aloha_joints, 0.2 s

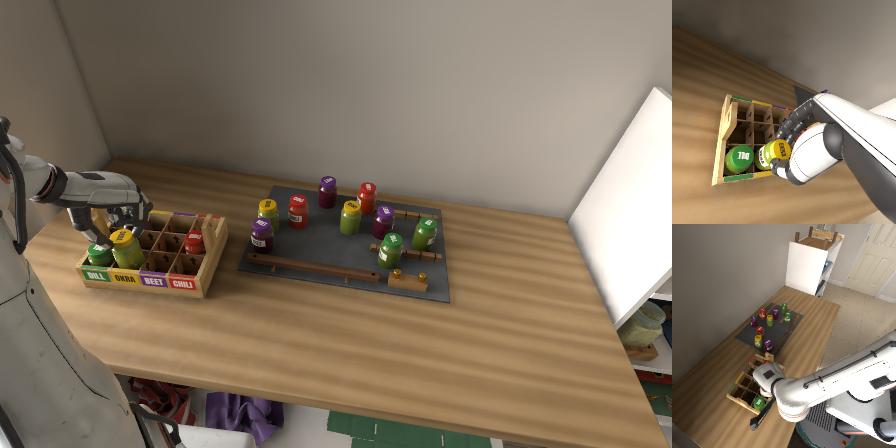R joints -43 7 118 -64 63 83, 509 253 145, 0 -3 -100, 88 -48 1, 34, tips 21 37 176, 33 91 178, 9 93 178, -14 60 80, -31 59 73. Torso joints 521. Base. Camera -43 -206 743, 74 2 -67, 9 -99 7
[-0.758, 0.127, 2.052, -1.114, 1.098, 1.451, 0.25, 0.021, 0.037, 0.176, 0.033, 0.091, 0.178, 0.009, 0.093, 0.178, -0.014, 0.060, 0.080, -0.031, 0.059, 0.073, 0.521, 0.000, 0.000, 0.000]

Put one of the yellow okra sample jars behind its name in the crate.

[-0.757, 0.167, 2.078, -1.138, 1.044, 1.532, 0.14, 0.024, 0.064, 0.168, 0.031, 0.077, 0.174, 0.009, 0.079, 0.173, -0.015, 0.061, 0.080, -0.030, 0.059, 0.072, 0.521, 0.000, 0.000, 0.000]
